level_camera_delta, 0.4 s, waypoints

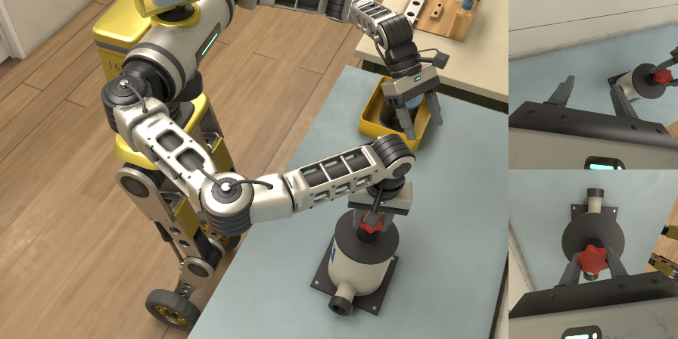R 234 904 577, 0 100 -1, -99 0 17, 44. L 360 828 769, 36 75 -56, -84 0 -55, 66. Base. Camera 1114, 0 78 62, 100 0 0

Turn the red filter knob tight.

R500500500500599499490 L500500500 B500500500
